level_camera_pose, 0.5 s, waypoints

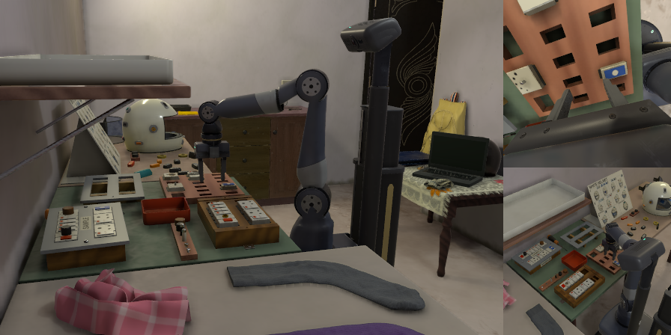R -127 416 1495, 1 100 -1, 96 -1 27, 62. Base. Camera 462, 0 25 97, 100 -1 0
R468604624501600499596499527062 B500500500

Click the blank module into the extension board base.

R451607656
